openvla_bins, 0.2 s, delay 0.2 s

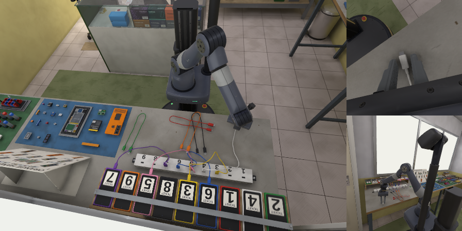R 352 43 1002, 27 16 95, 88 35 -31, 26. Base. Camera 908, -8 -54 -84

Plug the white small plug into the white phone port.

128 128 128 128 128 128 0 128 128 128
